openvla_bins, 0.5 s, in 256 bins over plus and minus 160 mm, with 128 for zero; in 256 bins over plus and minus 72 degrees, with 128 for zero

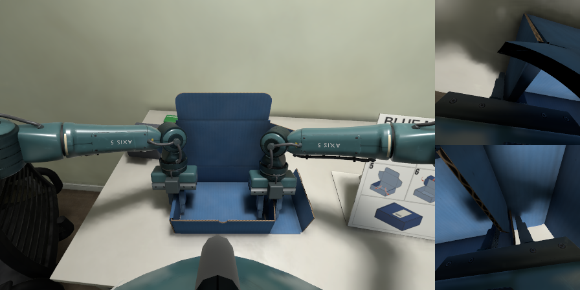R 138 184 545, 0 93 38, 100 -1 1, 34. L -109 173 555, 1 92 38, 100 0 -1, 14. Base. Head 0 44. Camera 533, 0 -72 -69

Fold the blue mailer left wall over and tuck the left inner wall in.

145 79 78 164 125 132 234 128 128 128 128 128 128 31 128 128 128 128 128
